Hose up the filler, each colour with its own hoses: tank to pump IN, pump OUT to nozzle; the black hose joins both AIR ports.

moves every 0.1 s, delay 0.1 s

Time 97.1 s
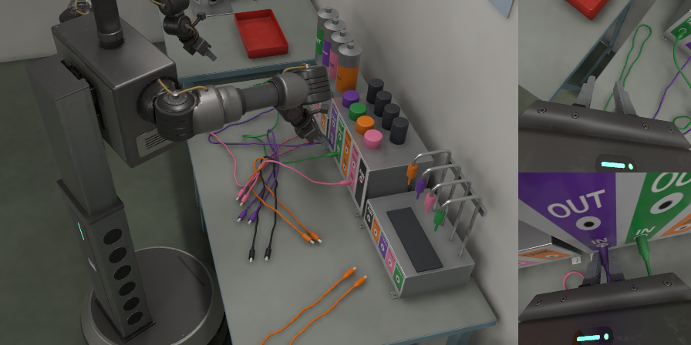C545 R553843633559579514523500403015e533746581 L454817723545582536562500421034e379737737

R511499501501500497500
R515500501501500496500e501505496
R519500501501500495500e503507493
R521499501501501495500e502507494
R521499501e501505496
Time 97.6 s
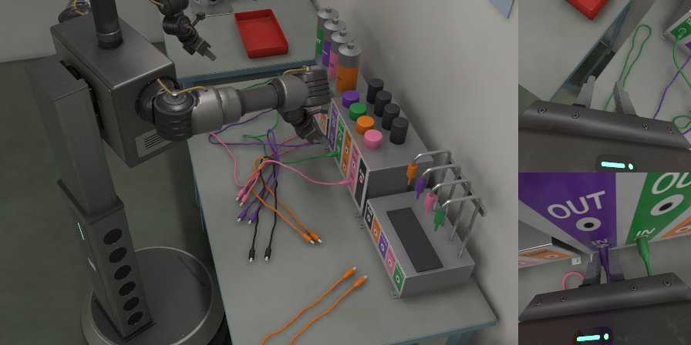C545 R554843633560578515524500403015e533747580 L453817723546581536562500421034e379737737

R520500501501502495500
R513500501501501496500
R507500501500501498500
R502500501500501500500
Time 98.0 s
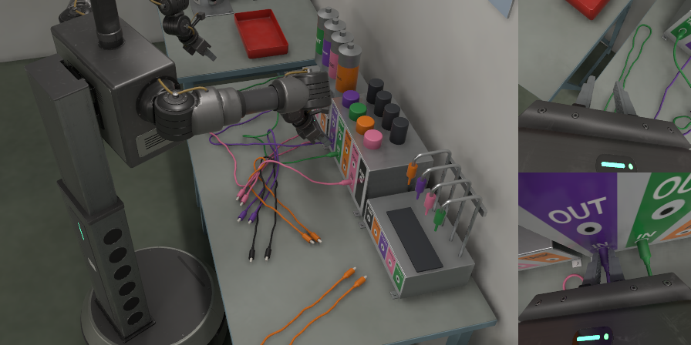C545 R555843633561578515523500403015e533748579 L453817723546582536562500421034e379737737

R498500501
R497500501500500500500
hold
hold
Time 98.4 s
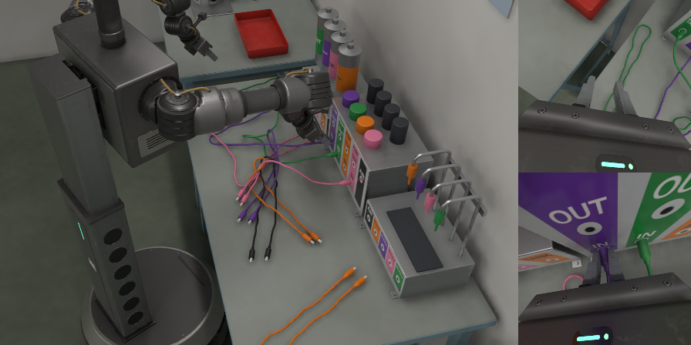C545 R555843633561578514522500403015e533748580 L454817723545582536562500421034e379737737

R499499500500500500500
hold
hold
hold
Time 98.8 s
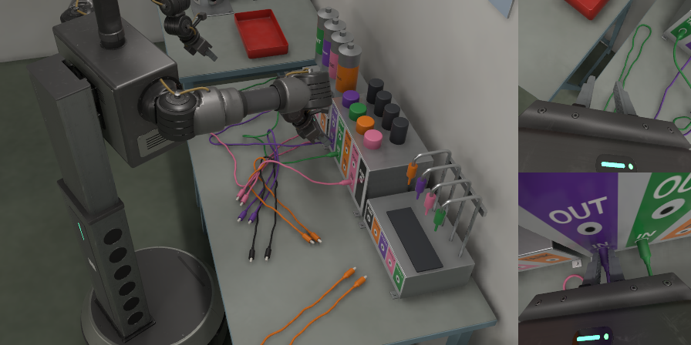C545 R555843633561578514522500402015e533748580 L454817723545582536562500421034e379737737

R499499500500500500515
hold
hold
hold
R500500499
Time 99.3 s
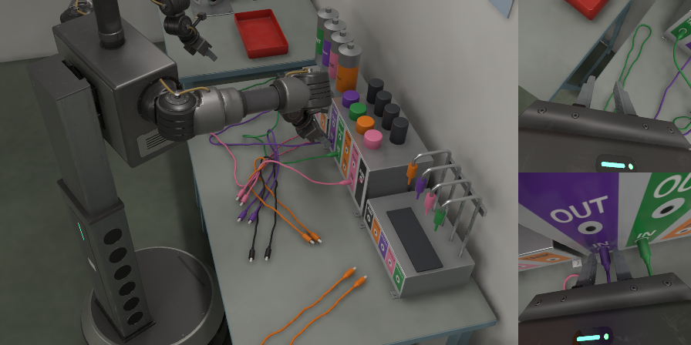C545 R555842633561578514522500403030e533748580 L454817723545582536562500421034e379737737

R497496498
R492490496
R489481485500498501500
R487475470500497501504
